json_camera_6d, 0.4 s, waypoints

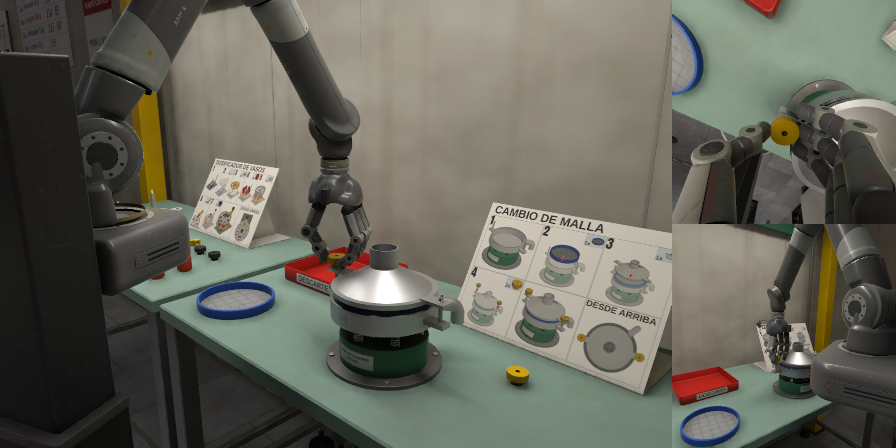R 0 64 1128, 2 97 25, 94 7 -34, 34, tips 0 -28 176, 30 24 177, 0 28 178, -30 24 177. Base. Camera 542, -2 -97 -25
{"arm": {"position": [0.000, 0.064, 1.128], "rotation": [0.343, -0.241, 0.908, 0.939, 0.072, -0.335], "gripper": 0.034, "thumb": [0.000, -0.028, 0.176], "index": [0.030, 0.024, 0.177], "middle": [0.000, 0.028, 0.178], "ring": [-0.030, 0.024, 0.177]}, "base": [0.000, 0.000, 0.000]}

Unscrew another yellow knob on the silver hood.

{"arm": {"position": [0.001, 0.064, 1.128], "rotation": [-0.535, -0.206, 0.819, 0.845, -0.149, 0.514], "gripper": 0.018, "thumb": [0.000, -0.023, 0.174], "index": [0.030, 0.023, 0.177], "middle": [0.000, 0.022, 0.177], "ring": [-0.030, 0.023, 0.177]}, "base": [0.000, 0.000, 0.000]}
